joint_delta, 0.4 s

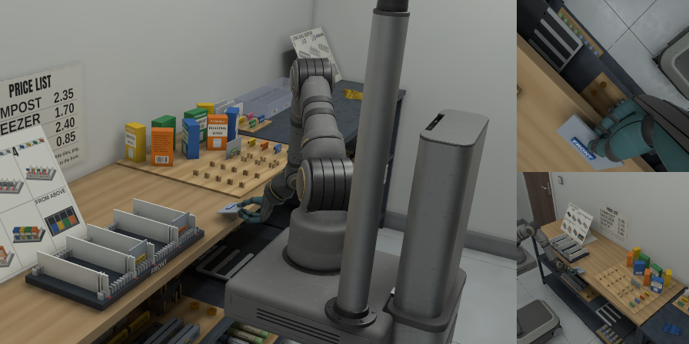R joints 55 46 -4 113 96 37 34, 402 -322 36, 98 -2 -21, -21 0 -98, 0, tips 13 32 105, 17 44 104, 5 43 103. Torso joints 579. Base. Camera -300 1081 757, 40 -84 -36, -89 -45 6

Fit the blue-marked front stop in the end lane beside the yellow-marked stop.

R494498496489476503496500t500512496i500495498m500495497 B500500500
